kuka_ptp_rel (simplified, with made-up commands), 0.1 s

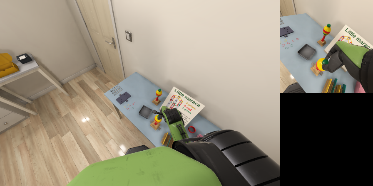R joints -20 12 134 -89 47, 335 -204 215, -6 25 -97, 79 -58 -20, 9, tips 15 30 124, 15 64 125, 7 44 66, -10 41 58. Torso joints 898. Base. Head -12 55. Camera 121 -15 863, 56 -12 -82, -21 -98 0

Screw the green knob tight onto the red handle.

PTP_REL {A1 -2.30, A2 0.95, A3 0.07, A4 4.23, A5 6.94}
GRIP(0.0)
SET_middle({middle_x 0.0, middle_y 0.0, middle_z -1.0})
